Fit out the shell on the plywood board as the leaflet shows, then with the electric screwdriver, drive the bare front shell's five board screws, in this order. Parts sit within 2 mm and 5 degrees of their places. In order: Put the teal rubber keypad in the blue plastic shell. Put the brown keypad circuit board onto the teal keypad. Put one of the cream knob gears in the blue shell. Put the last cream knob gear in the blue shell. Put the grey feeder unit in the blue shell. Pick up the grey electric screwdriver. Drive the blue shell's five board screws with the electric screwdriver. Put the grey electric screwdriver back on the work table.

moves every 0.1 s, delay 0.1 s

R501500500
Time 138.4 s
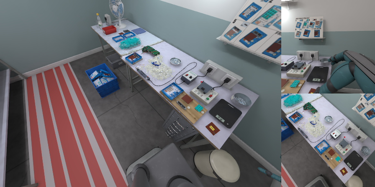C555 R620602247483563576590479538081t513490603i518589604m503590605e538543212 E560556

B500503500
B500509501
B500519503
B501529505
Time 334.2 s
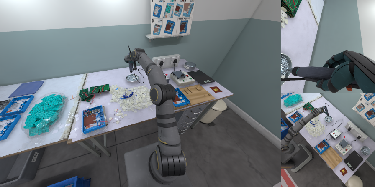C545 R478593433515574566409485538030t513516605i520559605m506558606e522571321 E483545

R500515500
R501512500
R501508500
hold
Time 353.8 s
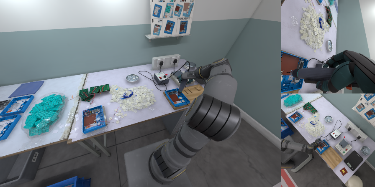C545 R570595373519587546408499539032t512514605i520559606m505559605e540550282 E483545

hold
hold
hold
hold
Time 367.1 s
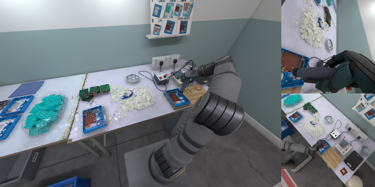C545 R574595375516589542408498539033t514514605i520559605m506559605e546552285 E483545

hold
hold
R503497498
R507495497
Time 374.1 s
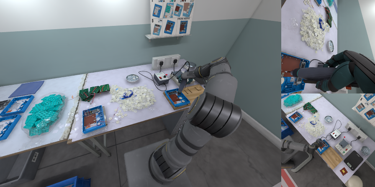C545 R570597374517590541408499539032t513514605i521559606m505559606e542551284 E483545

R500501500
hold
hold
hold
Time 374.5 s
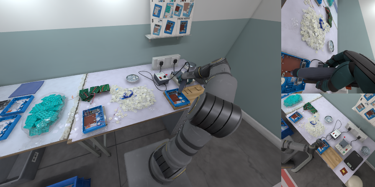C545 R570597374517590541408499539032t513514605i521559606m505559606e542551284 E483545

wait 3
R500498500t500516497i499492498m500492497
R500497500t500520495i498490497m500490496
Rt500521495
Ri498489497m500489496
R499498501t501520495
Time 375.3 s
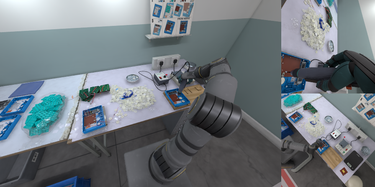C545 R570597374517590541408499539031t512515605i520558605m505559605e542551284 E483545

hold
hold
R500499500
hold
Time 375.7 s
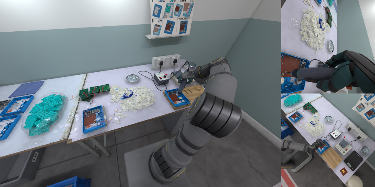C545 R570597374517590541408499539031t512515605i520558605m506559605e542551284 E483545

hold
hold
hold
R500499499
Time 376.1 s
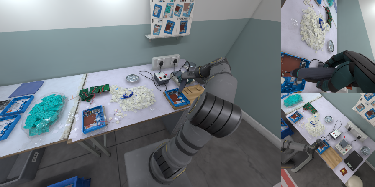C545 R570597374517590541408499539031t512515605i520558605m506559605e542551284 E483545

R500499498501500501500
hold
R500499498501500501500
hold
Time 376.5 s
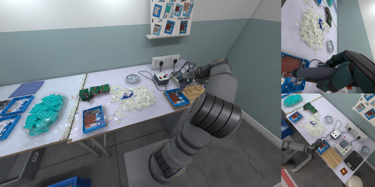C545 R570597374516589542408498539031t512515605i520558605m506559605e542551283 E483545

hold
hold
hold
hold
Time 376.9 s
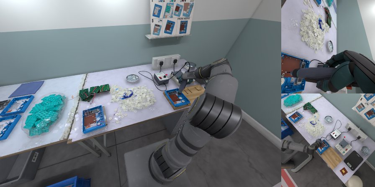C545 R570597374516589542408498539031t512515605i520558605m506559605e542551283 E483545

hold
hold
R500499501
R499499502
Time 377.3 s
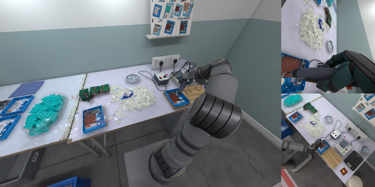C545 R570597374516589542408498539031t512515605i520558605m506559605e542551283 E483545

hold
hold
R500498501t502520496
hold
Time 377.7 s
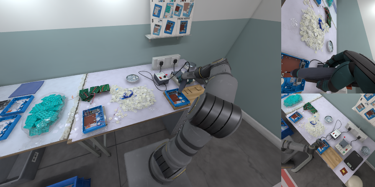C545 R570597374516589542408498539031t512515605i520558605m506559605e542551284 E483545

hold
R500499500
hold
hold
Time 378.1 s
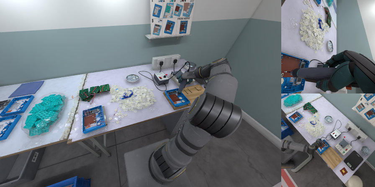C545 R570597374516589542408498539031t513515605i520558605m506558605e542551284 E483545

hold
hold
hold
R501499500
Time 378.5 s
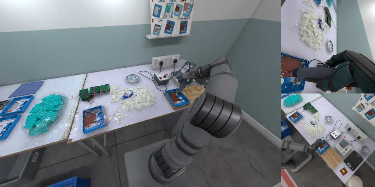C545 R570597374516589542408498539031t513515605i520558605m506558605e542551284 E483545

hold
hold
hold
hold
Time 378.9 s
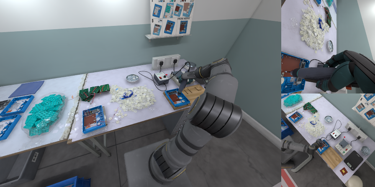C545 R571597374516589542408498539031t513515605i520558605m506558605e543551284 E483545

hold
hold
hold
hold
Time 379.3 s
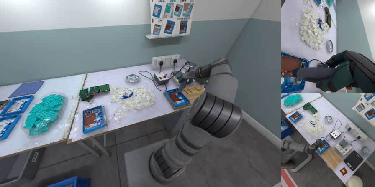C545 R571597374516589542408498539031t513515605i520558605m506558605e543551284 E483545

R499503500
R499506499
R499506499
R500504500
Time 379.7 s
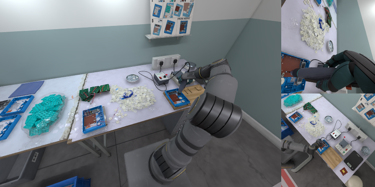C545 R570598374516589542408498539031t513515605i520558605m506558605e542551284 E483545

hold
hold
hold
hold
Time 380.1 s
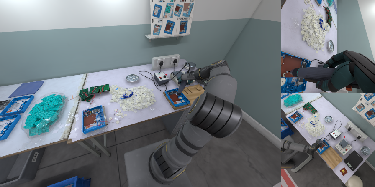C545 R571599374516589542408498539031t513515605i520558605m506558605e543551284 E483545

hold
hold
hold
hold
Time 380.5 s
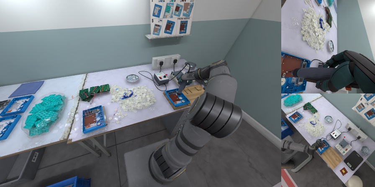C545 R570599374516589542408498539031t513515605i520558605m506558605e543551284 E483545

hold
hold
hold
hold
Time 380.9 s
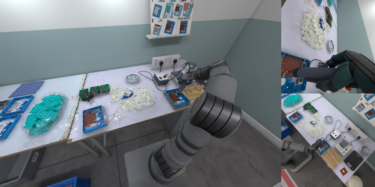C545 R570599374516589542408498539031t513515605i520558605m506558605e543551284 E483545

hold
hold
hold
hold
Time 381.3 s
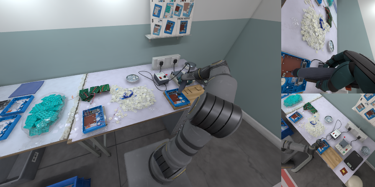C545 R570599374516589542408498539031t513515605i520558605m506558605e543551284 E483545

hold
R500496500
R500494500t500521495i499491498
R500492500
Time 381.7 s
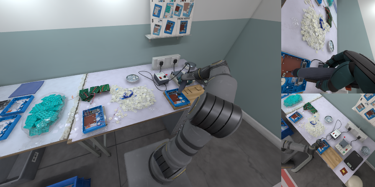C545 R570599374516589542408498539031t513515605i520558605m506558605e543551284 E483545

R500493500
R500495500
hold
hold
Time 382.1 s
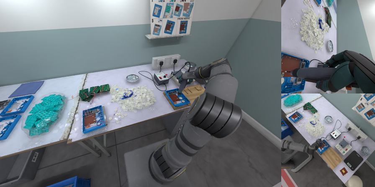C545 R571597374516589542408498539031t513515605i521558605m506558605e542551284 E483545

hold
hold
hold
hold
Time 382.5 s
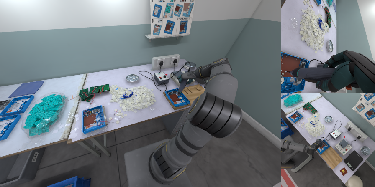C545 R571597374516589542408498539031t513515605i521558605m506558605e542551284 E483545

R499499501
hold
hold
hold
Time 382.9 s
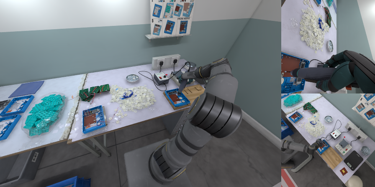C545 R570597374516589542408498539031t513515605i521558605m506558605e542551284 E483545

hold
hold
hold
R499499499500500499500
